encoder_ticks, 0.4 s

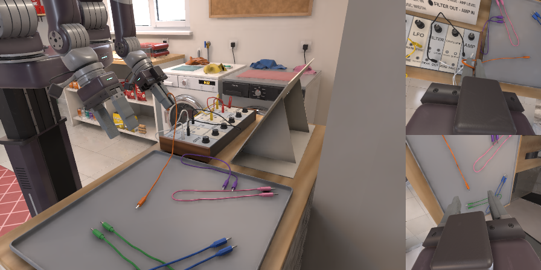R joints 22 13 43 123 -9 -27 -84, 369 -295 1047, 45 -10 -89, 84 -29 46, 65. L joints -40 32 33 115 20 -41 1, 409 -41 1027, 61 -22 -76, -34 -94 0, 10. Torso joints 877. Base. Camera 655 -825 1286, -16 89 -42, 99 16 -3
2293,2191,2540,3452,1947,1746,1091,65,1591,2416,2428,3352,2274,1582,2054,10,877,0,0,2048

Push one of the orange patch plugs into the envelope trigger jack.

2262,2318,2321,3298,1913,2257,1015,65,1650,2405,2464,3381,2295,1529,2085,0,877,0,0,2048
